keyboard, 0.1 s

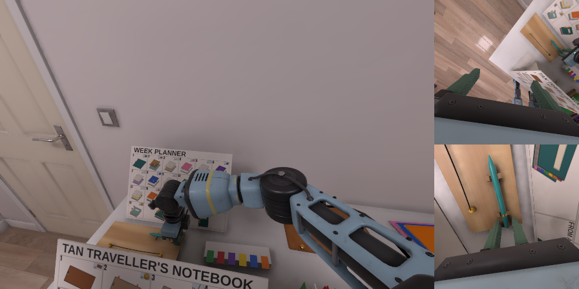R -137 570 337, -1 100 0, 15 0 99, 24. L -440 221 153, 0 100 0, 95 0 31, 110. Base. Camera 597, 0 49 87, 100 0 0

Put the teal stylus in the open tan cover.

R> x24
